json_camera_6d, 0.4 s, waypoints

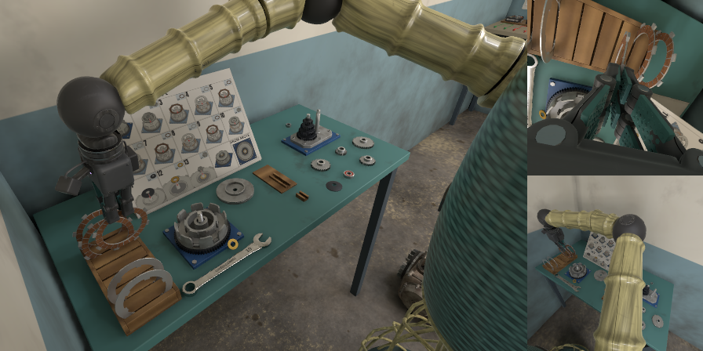R -283 66 624, -15 72 68, -69 -57 45, 3. Base. Camera 597, -1 -80 -60
{"arm": {"position": [-0.283, 0.066, 0.624], "rotation": [-0.711, 0.402, -0.577, -0.687, -0.571, 0.450], "gripper": 0.003}, "base": [0.000, 0.000, 0.000]}

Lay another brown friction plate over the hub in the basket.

{"arm": {"position": [-0.199, 0.071, 0.654], "rotation": [-0.584, 0.443, -0.680, -0.614, -0.789, 0.013], "gripper": 0.000}, "base": [0.000, 0.000, 0.000]}
